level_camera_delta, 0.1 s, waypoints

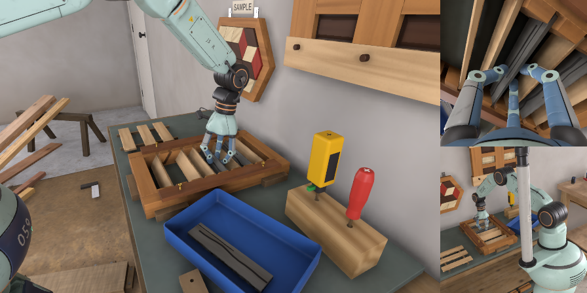R -11 395 659, -17 98 -9, 89 19 42, 23, tips 0 -19 148, 18 10 148, -17 10 148. Base. Camera 1207, 0 47 88, 100 0 0

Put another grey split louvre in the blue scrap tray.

R501499501501500499477t500513497i494496499m505498499 B499500500
